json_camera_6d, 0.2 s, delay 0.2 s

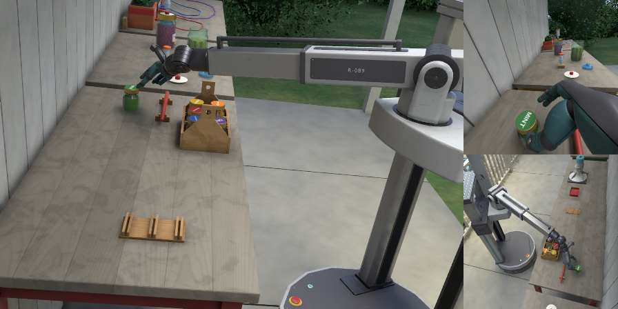R -312 -255 1769, -78 54 33, 6 -45 89, 61, tips 15 9 122, 24 86 123, 7 86 123, -9 32 78, -18 32 70. Base. Camera 1523, 12 -88 -45
{"arm": {"position": [-0.312, -0.255, 1.769], "rotation": [-0.628, -0.713, -0.313, 0.064, -0.448, 0.892], "gripper": 0.061, "thumb": [0.015, 0.009, 0.122], "index": [0.024, 0.086, 0.123], "middle": [0.007, 0.086, 0.123], "ring": [-0.009, 0.032, 0.078], "little": [-0.018, 0.032, 0.070]}, "base": [0.000, 0.000, 0.000]}

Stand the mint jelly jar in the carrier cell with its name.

{"arm": {"position": [-0.336, -0.237, 1.779], "rotation": [-0.628, -0.713, -0.312, 0.064, -0.447, 0.892], "gripper": 0.059, "thumb": [0.015, 0.010, 0.122], "index": [0.024, 0.084, 0.123], "middle": [0.007, 0.085, 0.123], "ring": [-0.009, 0.031, 0.078], "little": [-0.018, 0.032, 0.070]}, "base": [0.000, 0.000, 0.000]}
